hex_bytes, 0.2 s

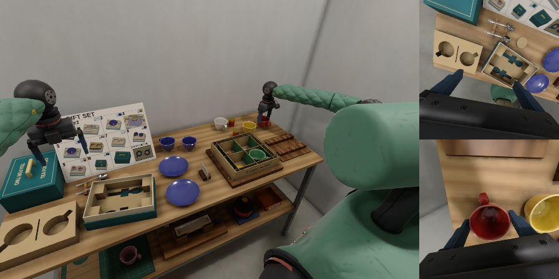R 368 689 1184, 0 100 0, -76 0 -65, 83. L -461 459 527, 0 100 0, 85 0 52, 110. Base. Camera 755, 1 59 81, 100 -2 0

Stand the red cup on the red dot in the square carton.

7FE7FD66A80080080054C8028057FF800800800000800800800
